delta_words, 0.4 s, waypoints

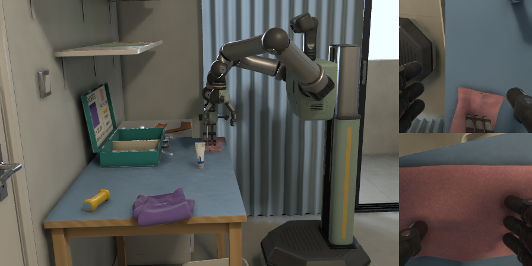R 41 540 2037, 0 100 0, -11 0 -99, 81, tips 0 -50 145, 23 48 147, 0 48 146, -23 49 147. L 79 401 1819, -1 100 0, -100 -1 0, 89, tips 0 54 145, 23 -53 147, 0 -52 147, -23 -53 147. Base. Camera 1352, -1 24 97, 100 3 0

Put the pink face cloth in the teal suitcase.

R right 1 down 8 near 1 open 1t500500500i500500500m500500500r500500500 L right 0 open 1t500500500i500501499m500500500r500500500 B500500500
